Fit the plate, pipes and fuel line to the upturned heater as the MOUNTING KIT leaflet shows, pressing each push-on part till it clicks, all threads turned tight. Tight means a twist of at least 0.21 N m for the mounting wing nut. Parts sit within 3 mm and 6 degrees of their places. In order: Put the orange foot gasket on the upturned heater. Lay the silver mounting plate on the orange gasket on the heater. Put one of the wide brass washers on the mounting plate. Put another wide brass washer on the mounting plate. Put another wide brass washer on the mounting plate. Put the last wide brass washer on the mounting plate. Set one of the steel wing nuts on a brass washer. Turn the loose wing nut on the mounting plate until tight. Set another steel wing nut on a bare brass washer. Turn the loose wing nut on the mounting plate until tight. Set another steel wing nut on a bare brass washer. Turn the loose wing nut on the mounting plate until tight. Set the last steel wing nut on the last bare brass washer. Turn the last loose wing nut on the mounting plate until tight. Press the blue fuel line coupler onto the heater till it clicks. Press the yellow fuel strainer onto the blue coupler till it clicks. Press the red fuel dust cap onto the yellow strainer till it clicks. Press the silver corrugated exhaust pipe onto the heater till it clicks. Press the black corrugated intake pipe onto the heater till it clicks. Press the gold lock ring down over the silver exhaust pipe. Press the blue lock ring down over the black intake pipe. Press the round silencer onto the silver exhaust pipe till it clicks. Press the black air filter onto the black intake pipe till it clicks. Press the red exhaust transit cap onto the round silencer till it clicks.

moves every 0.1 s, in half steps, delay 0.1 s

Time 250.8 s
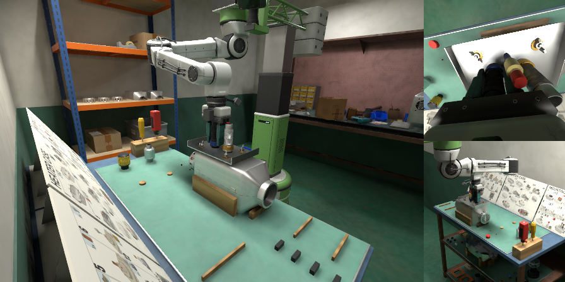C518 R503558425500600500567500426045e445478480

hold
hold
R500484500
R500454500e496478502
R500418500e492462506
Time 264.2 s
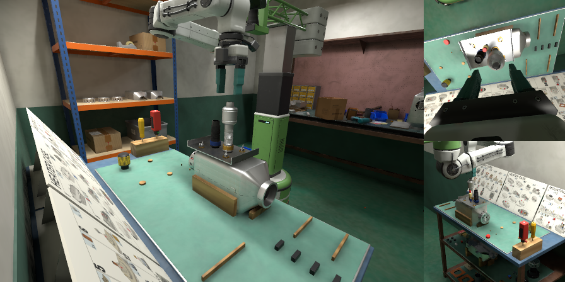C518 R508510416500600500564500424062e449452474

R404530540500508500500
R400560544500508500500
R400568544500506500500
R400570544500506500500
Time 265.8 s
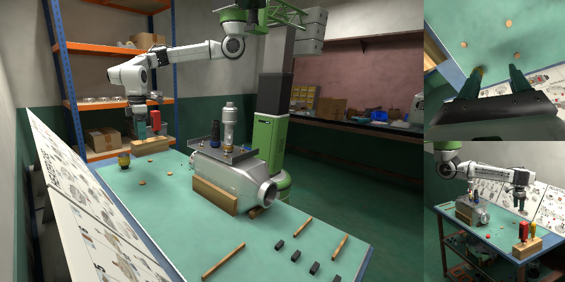C518 R423564452500600500549500413062e433481530

R402566542500506500500e510546510
R416564534500506502500
R441556523500504502500
R467540513
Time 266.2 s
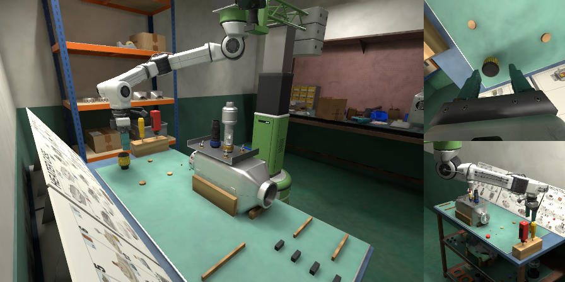C518 R405578460501600500546500411062e435490531

hold
R498502500
hold
hold
hold
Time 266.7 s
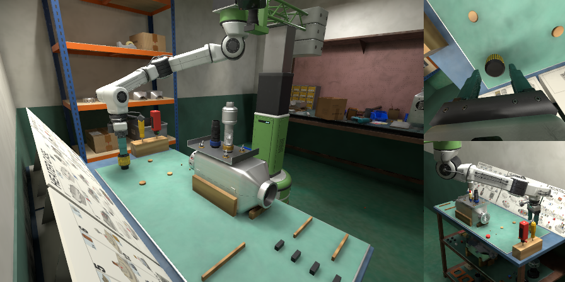C518 R404580460500600500546500411062e435491530

hold
R502498498
hold
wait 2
R500528500
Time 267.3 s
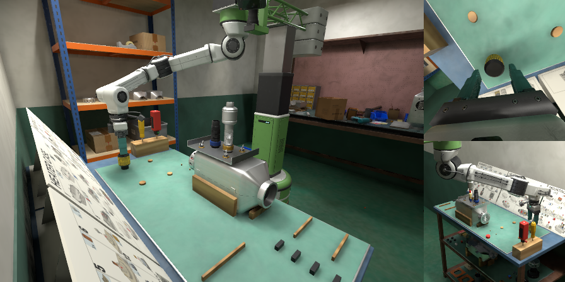C518 R404580460500600500546500411062e435491530

R500554500
R502560500
R500546502
R500528502
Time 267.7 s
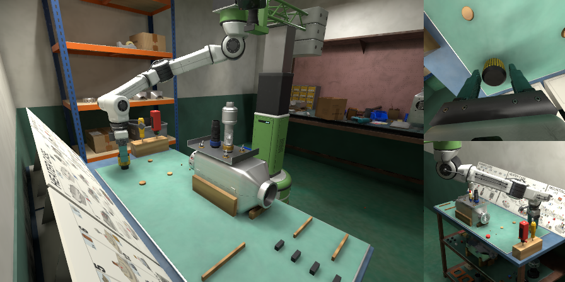C518 R404591460500600500546500411062e437497527

R500510500
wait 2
R500498500500500500460
R500498500500500500460
R500500500500500500460
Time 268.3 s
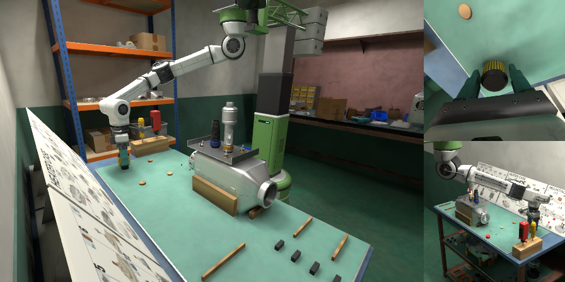C518 R404592460500600500546500411062e438498527

hold
R500500500500500500460
R500498500500500500490
R500492500500500500490
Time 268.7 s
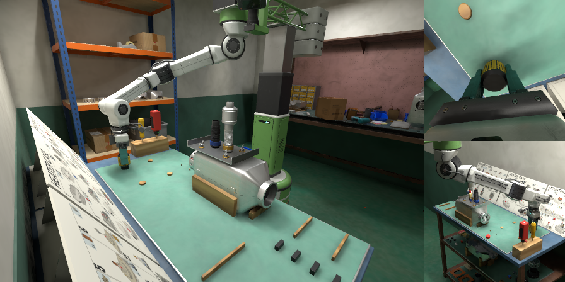C518 R404592460500600500546500411046e438498526

R500480500500500500490
R506462498
R514446497500496500500
R535432490500486500500
